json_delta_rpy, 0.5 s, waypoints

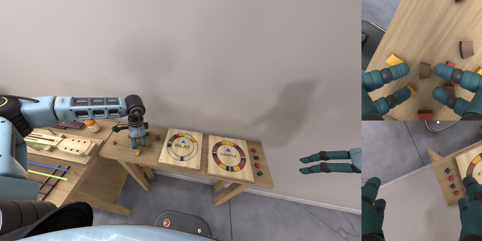R 294 -372 208, 0 1 -100, 42 91 1, 112, tips 19 -66 131, 19 66 131, -19 66 131, -19 -66 131. L 406 278 34, -10 18 -98, 86 52 0, 28, tips 19 22 109, 19 -22 109, -19 -22 109, -19 22 109. Base. Camera 129 14 548, 66 12 -75, 17 -98 0

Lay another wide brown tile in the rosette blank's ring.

{"right": {"position": {"x": 0.6, "y": -0.5, "z": -0.5}, "thumb": {"thumb_x": 0.0, "thumb_y": 0.1, "thumb_z": 0.0}, "index": {"index_x": 0.0, "index_y": -0.1, "index_z": 0.0}, "middle": {"middle_x": 0.0, "middle_y": -0.1, "middle_z": 0.0}, "ring": {"ring_x": 0.0, "ring_y": 0.1, "ring_z": 0.0}}, "left": {"position": {"x": -4.3, "y": 17.1, "z": -7.3}, "rotation": {"roll": 0.5, "pitch": 0.2, "yaw": -3.0}, "grip": 0.24, "thumb": {"thumb_x": 0.0, "thumb_y": -0.4, "thumb_z": -0.1}, "index": {"index_x": 0.0, "index_y": -0.1, "index_z": -0.1}, "middle": {"middle_x": 0.0, "middle_y": -0.1, "middle_z": -0.1}, "ring": {"ring_x": 0.0, "ring_y": 0.1, "ring_z": -0.1}}, "base": {"forward": -0.1, "left": -0.1, "turn_left": 0.0}}
